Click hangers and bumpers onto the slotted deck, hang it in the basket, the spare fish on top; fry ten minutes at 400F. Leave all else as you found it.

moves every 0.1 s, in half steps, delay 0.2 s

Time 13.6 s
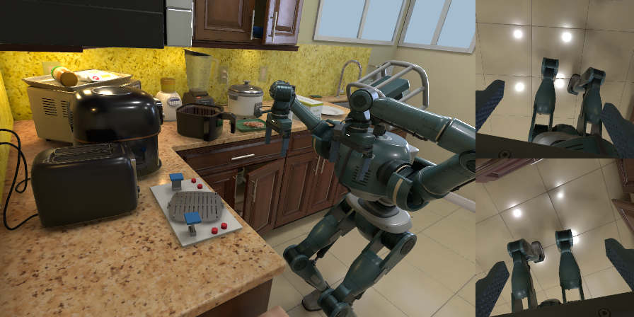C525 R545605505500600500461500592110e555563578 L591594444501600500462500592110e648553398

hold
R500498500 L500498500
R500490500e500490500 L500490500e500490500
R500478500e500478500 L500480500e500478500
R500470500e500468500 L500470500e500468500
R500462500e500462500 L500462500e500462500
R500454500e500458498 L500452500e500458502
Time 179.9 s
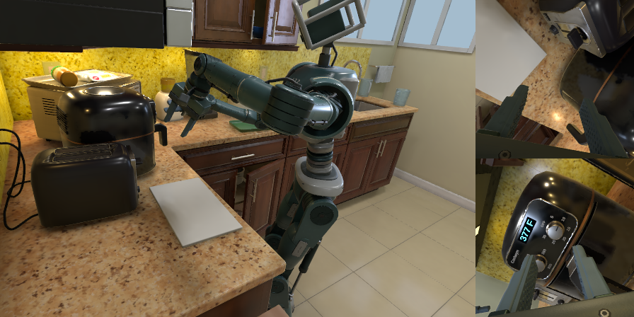C525 R431584552424500435459577548042e542605604 L459574457455587520422451538059e527534385

hold
hold
hold
hold
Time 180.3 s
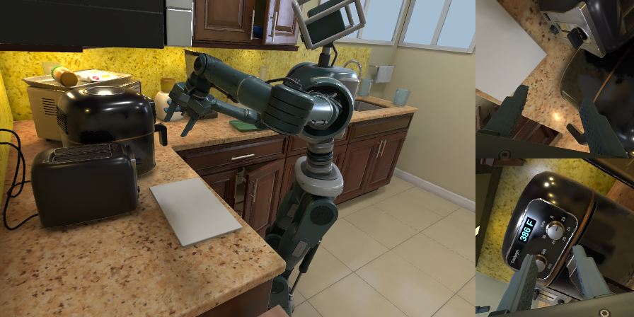C525 R431584552424500435459577548042e542605604 L459574457455587520422451538059e527534385

hold
hold
hold
hold
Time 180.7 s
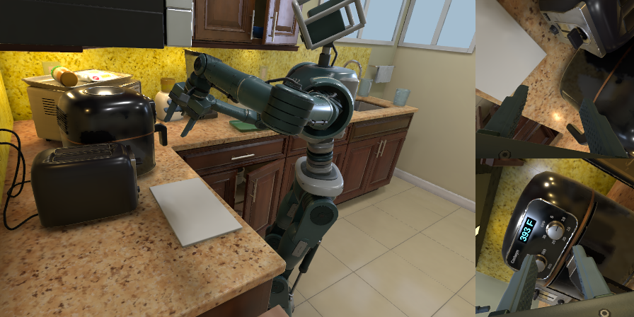C525 R431584552424500435459577548042e542605604 L459574457455587520422451538059e527534385

hold
hold
hold
hold
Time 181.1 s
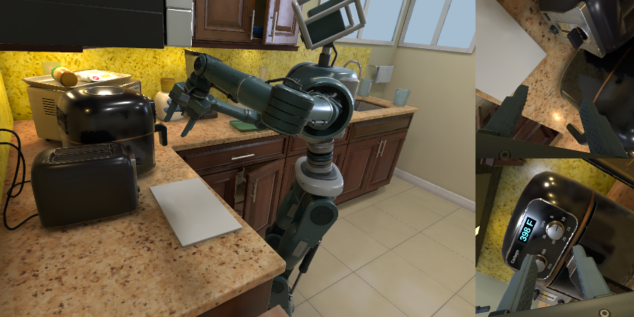C525 R431584552424500435459577548042e542605604 L459574457455587520422451538059e527534385

hold
hold
hold
hold
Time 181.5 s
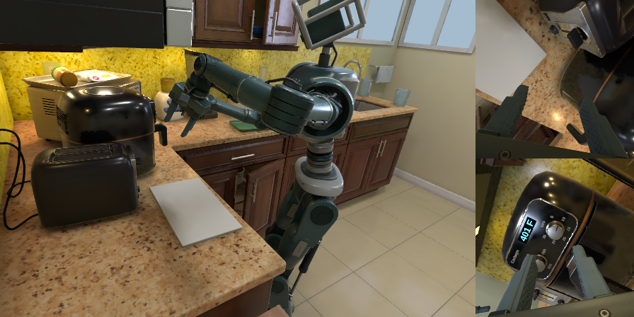C525 R431584552424500435459577548042e542605604 L459574457455587520422451538059e527534385

hold
hold
hold
hold
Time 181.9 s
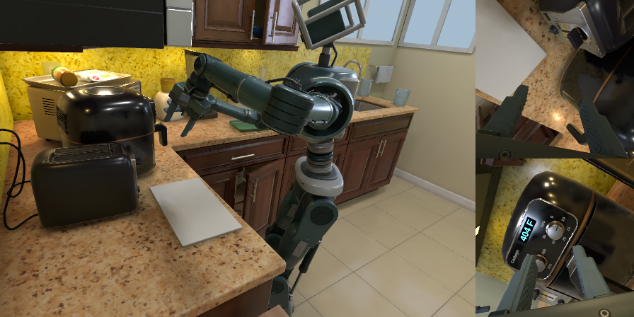C525 R431584552424500435459577548042e542605604 L459574457455587520422451538059e527534385

hold
hold
hold
hold
